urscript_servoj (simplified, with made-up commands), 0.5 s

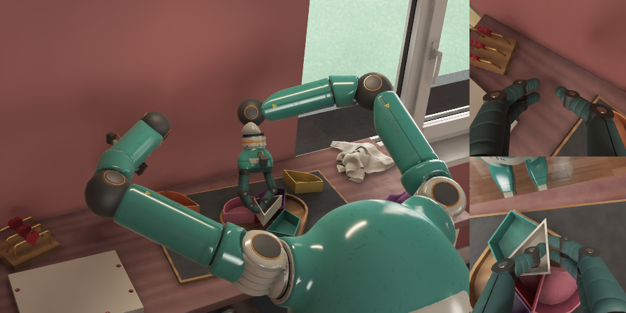R joints 153 41 -109 85 -28 79 158, 438 33 99, -48 14 -86, 20 98 5, 0, tips 0 -8 144, 12 6 146, -12 6 146. L joints 142 82 -97 101 -103 87 -13, 636 343 122, 38 35 -86, 50 -86 -13, 22, tips 0 20 145, 12 -19 147, -12 -19 147. Torso joints 226. Base. Camera -900 895 1211, 74 -43 -52, -48 -87 5
right: servoj([2.6758, 0.7151, -1.9092, 1.4838, -0.4876, 1.3828, 2.7639])
right: rq_move(255)
right: set_thumb([0.000, -0.008, 0.144])
right: set_index([0.012, 0.006, 0.146])
right: set_middle([-0.012, 0.006, 0.146])
left: servoj([2.4870, 1.4240, -1.6893, 1.7576, -1.7938, 1.5167, -0.2288])
left: rq_move(211)
left: set_thumb([0.000, 0.020, 0.145])
left: set_index([0.012, -0.019, 0.147])
left: set_middle([-0.012, -0.019, 0.147])
set_torso([0.226])
set_base([0.000, 0.000, 0.0000])

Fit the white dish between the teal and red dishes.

right: servoj([2.6533, 0.7013, -1.9230, 1.4862, -0.5007, 1.3642, 2.7703])
right: set_thumb([0.000, 0.015, 0.130])
right: set_index([0.012, -0.013, 0.136])
right: set_middle([-0.012, -0.013, 0.136])
left: set_middle([-0.012, -0.019, 0.146])
